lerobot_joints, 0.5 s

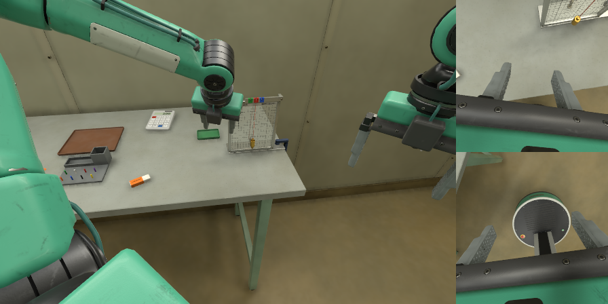R joints 117 18 -93 98 -64 92 -100, 501 6 268, 0 0 -100, 0 -100 0, 110. L joints -19 133 18 123 93 -62 78, 527 395 198, 35 27 -90, 45 -89 -10, 59. Torso joints 571. Camera 123 54 524, 62 48 -62, 61 -79 0
{"right_j1.pos": 117.5, "right_j2.pos": 18.2, "right_j3.pos": -93.3, "right_j4.pos": 98.2, "right_j5.pos": -63.5, "right_j6.pos": 91.7, "right_j7.pos": -100.2, "right_grip.pos": 100, "left_j1.pos": -19.1, "left_j2.pos": 132.6, "left_j3.pos": 18.3, "left_j4.pos": 122.8, "left_j5.pos": 93.2, "left_j6.pos": -62.2, "left_j7.pos": 78.3, "left_grip.pos": 54, "t1.pos": 570.6}

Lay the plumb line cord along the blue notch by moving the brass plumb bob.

{"right_j1.pos": 117.5, "right_j2.pos": 18.1, "right_j3.pos": -93.2, "right_j4.pos": 98.3, "right_j5.pos": -63.5, "right_j6.pos": 91.7, "right_j7.pos": -100.1, "right_grip.pos": 100, "left_j1.pos": -48.5, "left_j2.pos": 139.1, "left_j3.pos": 37.7, "left_j4.pos": 115.9, "left_j5.pos": 68.7, "left_j6.pos": -71.5, "left_j7.pos": 112.6, "left_grip.pos": 39, "t1.pos": 570.5}
